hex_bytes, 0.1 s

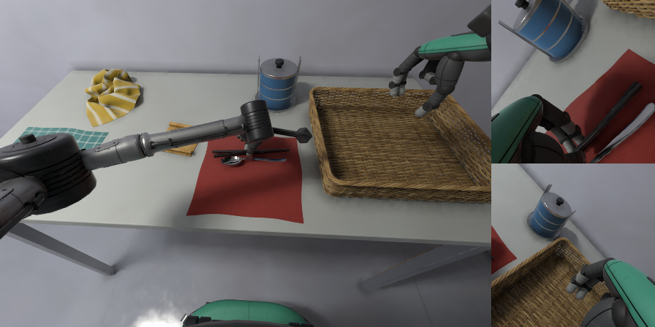R 309 249 348, 0 100 0, -21 0 98, 51, tips 15 14 124, 24 80 125, 6 80 126, -10 40 66, -22 39 60. L 9 460 411, -18 98 2, -10 0 -99, 2, tips 15 -37 125, 23 -55 125, 6 -54 127, -10 -42 57, -22 -41 52. Base. Head 3 46. Camera 490, 0 79 62, 100 1 0

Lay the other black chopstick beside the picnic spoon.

80080080080080080077A800800800800800800800800800800800800800800800803805811800800800FFF800800800800800800800800800800800800800800800800800800800800
